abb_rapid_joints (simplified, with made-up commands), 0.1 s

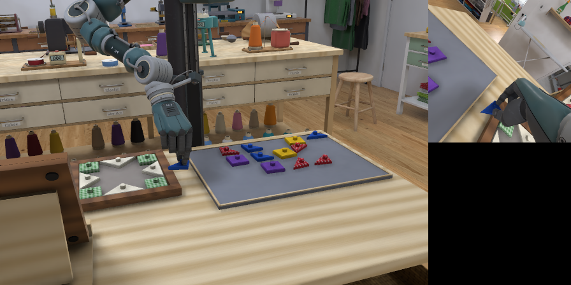R joints -32 54 13 98 36 -38 31, 382 -493 70, 2 1 -100, 93 -37 2, 1, tips 15 35 124, 16 58 125, 7 46 63, -10 43 55, -22 42 51. Torso joints 827. Base. Camera 1032 -1111 458, -62 70 -36, 76 66 -2
MoveAbsJ [-31.9,53.8,13.0,97.5,36.2,-38.1,31.5], v10, fine, tool0;
g_MoveTo 1.3;
Set_thumb [15.0,35.3,124.3];
Set_index [15.9,57.7,125.0];
Set_middle [6.9,45.6,62.9];
Set_ring [-9.7,43.3,55.4];
Set_little [-22.0,42.0,50.7];
Set_torso [826.9];
Set_base [0.0,0.0,0.0];

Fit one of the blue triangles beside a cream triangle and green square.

MoveAbsJ [-49.3,58.1,20.5,98.2,49.4,-25.5,19.6], v800, fine, tool0;
g_MoveTo 0.0;
Set_thumb [16.8,49.5,119.7];
Set_index [18.2,45.3,120.5];
Set_middle [6.9,44.7,63.4];
Set_ring [-9.8,43.5,55.2];
Set_little [-21.5,41.6,51.2];
Set_base [0.0,0.1,0.0];
